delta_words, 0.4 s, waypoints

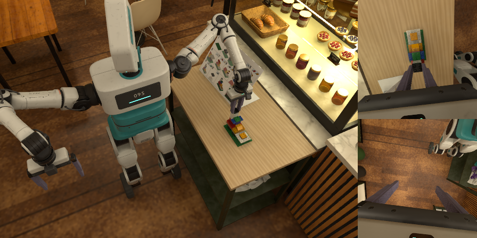R -462 996 465, 0 100 0, 92 0 40, 128. L 290 1208 972, 0 100 0, -91 0 -41, 31. Base. Camera 2146, -1 80 60, 100 2 0

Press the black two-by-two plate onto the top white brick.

R right 0 L left 1 down 7 near 1 tipaway 0 close 31 B500500500
